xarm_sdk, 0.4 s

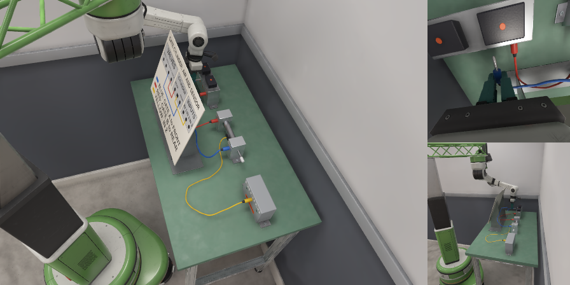R 701 39 119, -9 7 -99, -60 -80 0, 14. Base. Camera -100 -562 1051, 51 28 -81, 57 -82 8
arm.set_servo_cartesian([701.2, 38.7, 118.8, -179.7, 6.4, -36.5])
arm.set_gripper_position(131)
base.move(0.0, 0.0, 0.0)

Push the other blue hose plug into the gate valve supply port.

arm.set_servo_cartesian([700.7, 39.2, 70.8, -179.8, 5.8, -36.5])
arm.set_gripper_position(3)
